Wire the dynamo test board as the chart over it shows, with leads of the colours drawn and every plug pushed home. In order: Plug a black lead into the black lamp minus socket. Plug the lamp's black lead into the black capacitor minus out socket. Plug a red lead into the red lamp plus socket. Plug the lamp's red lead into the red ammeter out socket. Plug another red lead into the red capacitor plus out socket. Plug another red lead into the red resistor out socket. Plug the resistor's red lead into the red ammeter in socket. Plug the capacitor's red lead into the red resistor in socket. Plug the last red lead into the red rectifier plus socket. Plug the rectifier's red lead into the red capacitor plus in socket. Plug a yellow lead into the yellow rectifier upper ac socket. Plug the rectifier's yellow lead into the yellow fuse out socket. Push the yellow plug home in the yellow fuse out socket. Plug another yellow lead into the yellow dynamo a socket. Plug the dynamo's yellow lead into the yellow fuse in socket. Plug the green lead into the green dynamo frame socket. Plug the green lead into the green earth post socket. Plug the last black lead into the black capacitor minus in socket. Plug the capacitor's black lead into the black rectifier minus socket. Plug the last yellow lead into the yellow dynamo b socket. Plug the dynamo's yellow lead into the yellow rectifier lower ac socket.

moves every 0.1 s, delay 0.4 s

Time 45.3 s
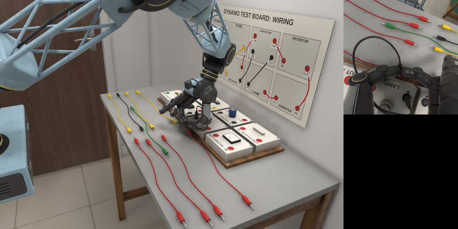C527 R514611454461589477435492576003t500484659i530609670m500511660r470606672e490491384

R507492505501500499500
R506491504502500498500
R507490505502500497500
R507491506502500497500
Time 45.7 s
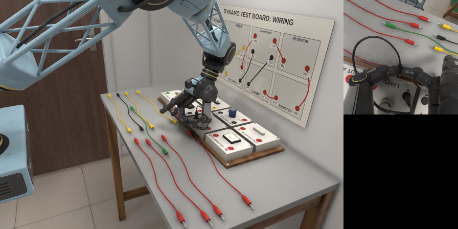C527 R515610454462590477435492576003t500484659i530609670m500511660r470606672e489491384

R508494507502501497500
R507497506502501498500
R506498505502500498500
R504499504
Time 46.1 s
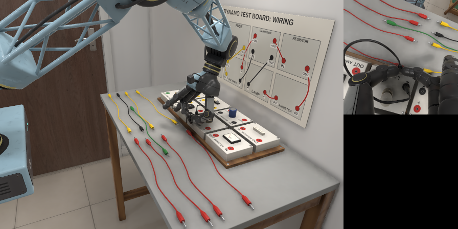C527 R518606457465591479435492576003t500484659i530609670m500511660r470606672e488489384

R502497502501500499500
R501494501
R501485500
R500475500
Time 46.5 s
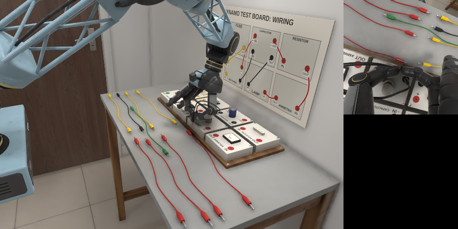C527 R521605459468593482435492576003t500484659i530609670m500511660r470606672e488488384

R500463500
R500457500500499500500
R502464499500494500500
R504477500499488500500
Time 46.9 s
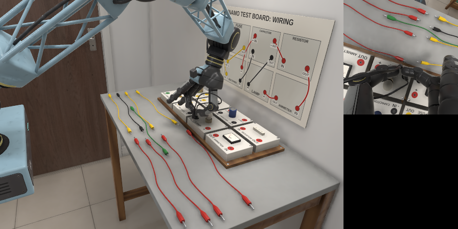C527 R521600460468593482435492576003t500484659i530609670m500511660r470606672e487487384

R507490500499480500500e503505506
R509497500499473500500
R511499499499469500500
R510500500499468500500
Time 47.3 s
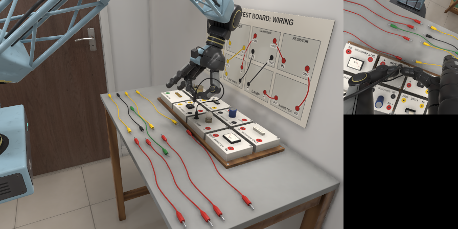C527 R522584459470593481431492572003t500484659i530609670m500511660r470606672e482480383

R510502500500468499500
R511503499500467499500
R511503498500467499500
R510505499500468499500
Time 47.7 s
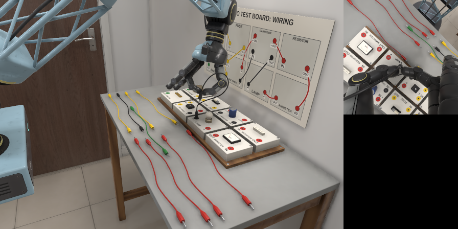C527 R526583459478593471410493544003t500484659i530609670m500511660r470606672e483482385

R510505498500468498500
R510505498500468499500
R510505499501468499500e500498484
R511506498501468499500
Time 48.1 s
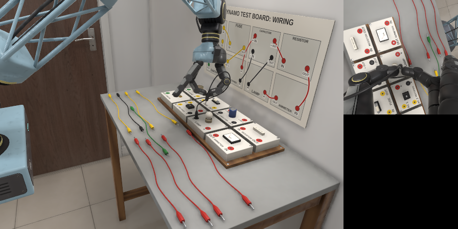C527 R531584459498593464401494489003t500484659i530609670m500511660r470606672e483482386

R511506497501468499500
R511505498501468499500
R511505498501468500500
R511506497501468500500
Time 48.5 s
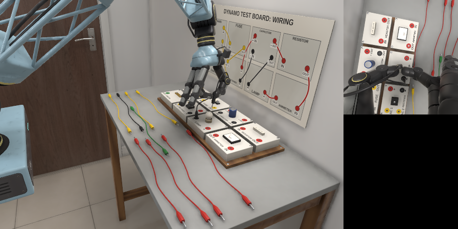C527 R536586458517593468417495444003t500484659i530609670m500511660r470606672e483481381

R511506497501468500500
R511506497502468500500e504508467
R512506497502468500500e506512464
R513506497502468500500
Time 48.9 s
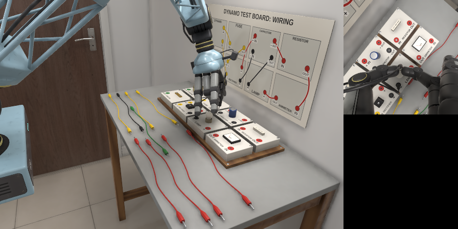C527 R542589457530593480454496412003t500484659i530609670m500511660r470606672e482480372

R512507498502468500500
R512507497501469500500
R511508497501473500500
R508509499501479500500
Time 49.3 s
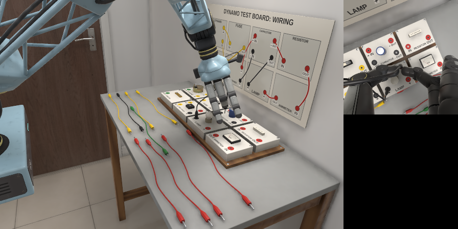C527 R547591457536593498501497400003t500484659i530609670m500511660r470606672e484483359

R504514499501488501500
R502517500
R501512500
hold
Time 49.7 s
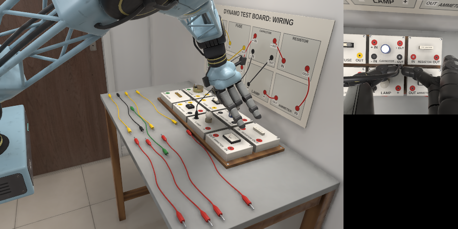C527 R552595456533593514543498410003t500484659i530609670m500511660r470606672e487491346

R499500499500500499500
hold
hold
hold
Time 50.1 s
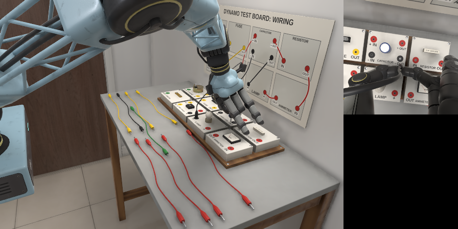C527 R553600456531593517549499413003t500484659i530609670m500511660r470606672e490496343

R508501505504500501500
R515503510507500501500
R512504507
R503503504502500500500
R499502501
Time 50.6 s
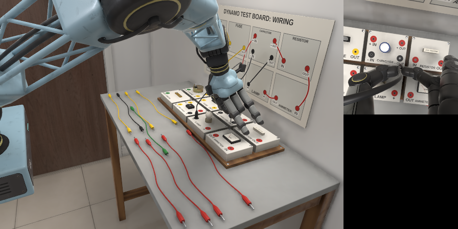C527 R553600456532593517549499413003t500484659i530609670m500511660r470606672e489496343

R500503499
R500503499
R499503500
R500503499
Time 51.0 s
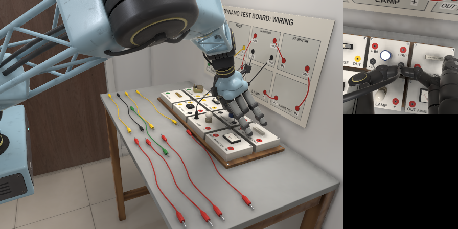C527 R557601459531592523549505413003t500484659i530609670m500511660r470606672e492500342

R500503499
hold
hold
hold
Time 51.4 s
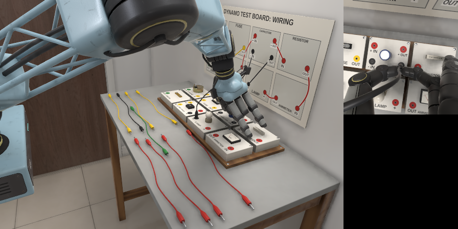C527 R557603459531592523549505413003t500484659i530609670m500511660r470606672e492501342

hold
R501503499499500499500t500516490m500477485
R501504499498500499500t500518488m500473482
R500505500493500496500m500473481
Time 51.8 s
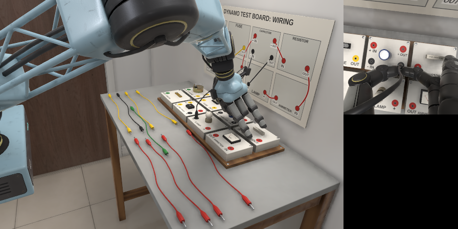C527 R557603459531592523549505413003t500484659i530609670m500511660r470606672e492501342

R500506500488500494500r500502499e500489527
R499506501490500495500i500499500m500472479
R500505500495500497500
hold
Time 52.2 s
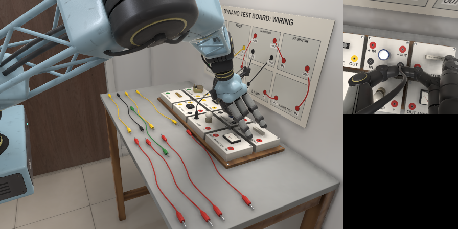C527 R557604458533592521549503413003t500484658i530609670m500511661r470606672e492501343

Ri500496502
Ri500493504
hold
Rt500520487i500495503m500468474
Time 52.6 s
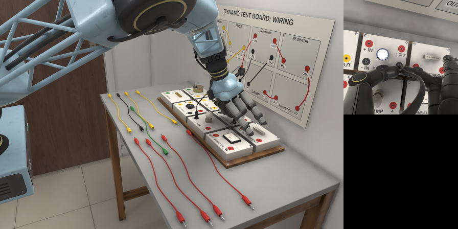C527 R557605459539592511549490413003t500485658i530607671m500512661r470608671e492497351

R501504499t500523485i500497501m500464469
R501505499t500523484i500498501m500463467
Ri500498501
Ri500497501
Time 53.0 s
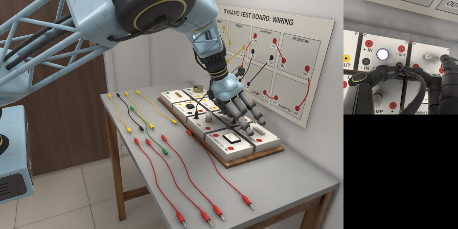C527 R557605459539592511549490413003t500485658i530602673m500512661r470608670e492497351

R501506499
hold
Ri500498500
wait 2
R500507499
hold
R500508500
hold
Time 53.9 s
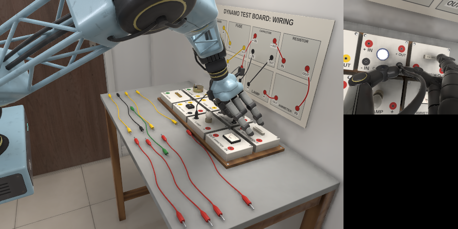C527 R557605459539591511549490413003t500485658i530594676m500512661r470608670e492497351

R501508499
R501508499
hold
hold
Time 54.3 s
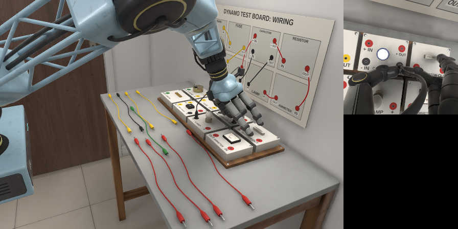C527 R556605459539591511549490413003t500485658i530594676m500512661r470608670e492497351

R500509499t500523485m500462466
R500510499
R501511499t500524483m500463469
R501508500
R501508500
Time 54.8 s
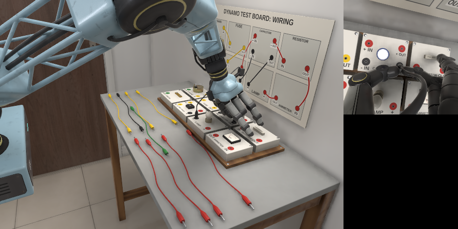C527 R556605459539591511549490413003t500485658i530594676m500512661r470608670e492497351

hold
hold
R501507499t500513493m500478487
R501505499t500499500m500499500
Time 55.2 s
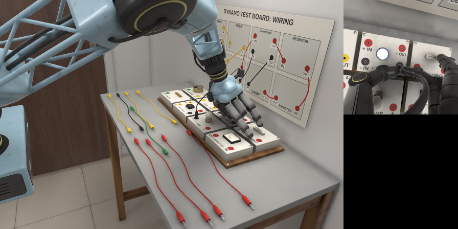C527 R556607459539591511549490413003t500485658i530594676m500512661r470608670e492497351

Rm500500501
R501504500t500499500m500501500
Rt500499500m500502500
Rt500498500i500502499m500503500r500501499
Rt500494500i500506498m500507500r500503498
Rt500493500i500518491m500507499r500510493
Rt500495500i500518490m500505499r500510492
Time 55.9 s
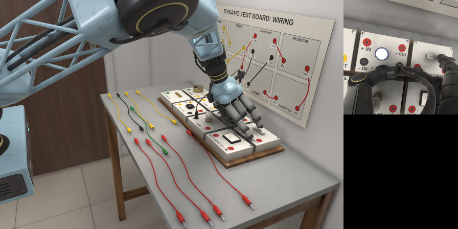C527 R556608459539592511549490413004t500484658i530594676m500512662r470608670e492498351

Rt500499500i500516490m500502499r500511491
R498499499i500515489r500509492
R491492495r500510492
R484483491i500508493r500509492
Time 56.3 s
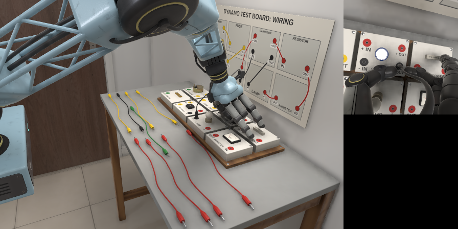C527 R557607459539592511549490413016t500479658i530605671m500518661r470613667e492498352

R482471490r500503497
R484462491i500502498r500505496
R487453493e480476487
R489449494499501501500r500505496e481477489
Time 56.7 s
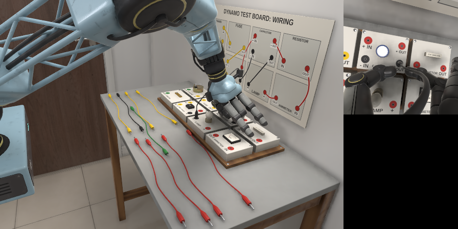C527 R554605457539592511549490413017t500479658i530622660m500519660r470620662e491496351

R489458496499506503500r500504496
R486471499498513505500r500502498
R479485499497521508500
R471494498497528511500
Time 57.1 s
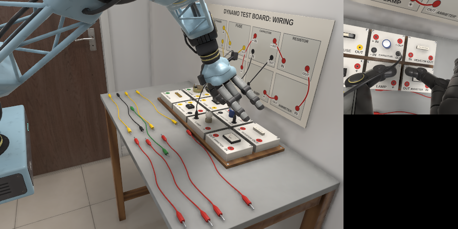C527 R548587454539591511549489413017t500479658i530624657m500519660r470622659e483485345

R466499497498533513500
R465500496499536514500
R464500496501536514500
R464501495502536514500
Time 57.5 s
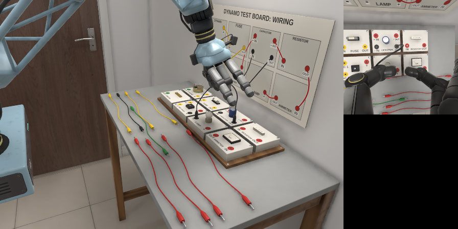C527 R539577452532595500528491404017t500479658i530624657m500519660r470625657e477477348

R464504494504536514500
R464508495506536513500
R463516494508536512500
R463526494510535511500
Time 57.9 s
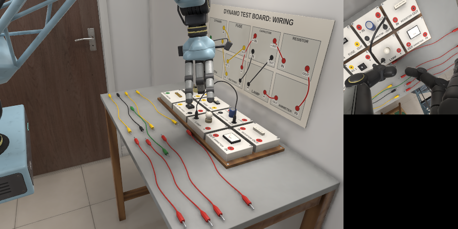C527 R523577450510599490477492403017t500479658i530624657m500519660r470625657e475473355

R463538493511535510500
R465546493511533508500
R474550496509524505500
R485550498505514503500
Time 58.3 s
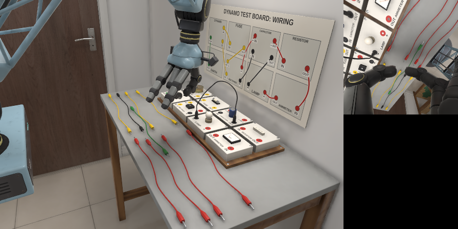C527 R507582448489599501432493427017t500479658i530624657m500519660r470625657e472470350

R494542499502506502500
R498530499
R499516500501500500500
hold
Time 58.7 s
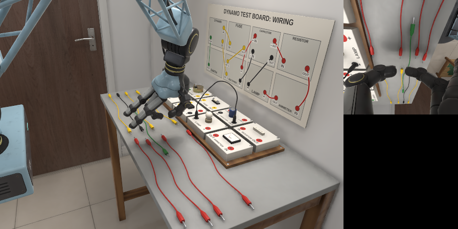C527 R495602446484597520409494460017t500479658i530624657m500519660r470625657e470471342

hold
hold
R500507499500499500500
R500514499
